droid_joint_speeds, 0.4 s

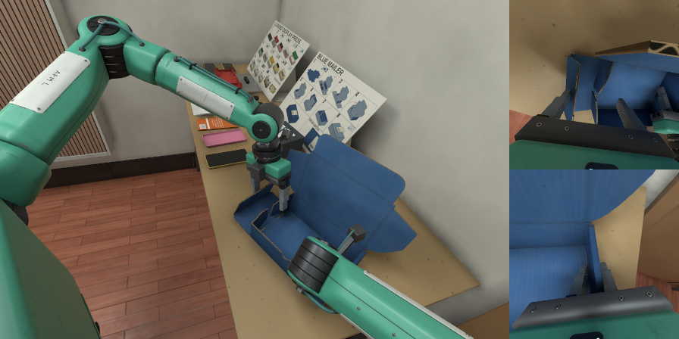R joints 92 32 -106 121 -133 92 -91, 564 -134 25, 59 -23 -77, 0 -96 28, 25. L joints 111 37 -115 105 111 -63 59, 562 120 82, -2 -23 -97, -1 -97 23, 89. Torso joints 530. Base. Camera 211 -136 573, 54 49 -68, 73 -68 8

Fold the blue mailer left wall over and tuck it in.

[-0.01, 0.00, 0.00, 0.00, -0.01, 0.00, 0.00, 0.81, -0.08, -0.39, -0.07, -0.12, -0.12, 0.02, 0.28, 0.00, 0.004, 0.000, 0.000, 0.000]
